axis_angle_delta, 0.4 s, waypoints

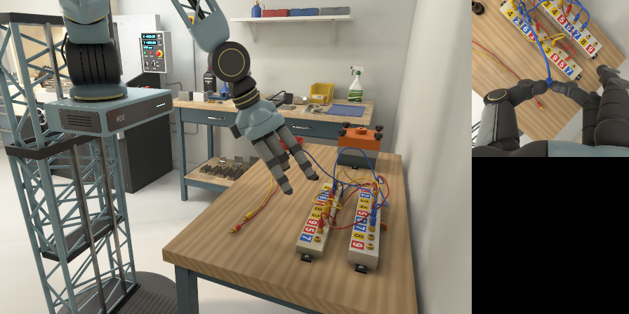R 630 -49 1061, 39 23 -89, 59 -80 6, 4, tips 0 -17 158, 30 94 177, 0 11 162, -30 95 176. Base. Camera 775 -762 1350, -32 88 -35, 94 34 0

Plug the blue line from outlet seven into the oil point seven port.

position: 7.7 -3.1 -1.8; rotation: 0.66 -0.75 0.01 24.9; gripper: 0.0; thumb: 0.0 1.8 -1.2; index: 0.0 0.0 0.0; middle: 0.0 -2.9 -2.1; ring: 0.0 0.0 0.0
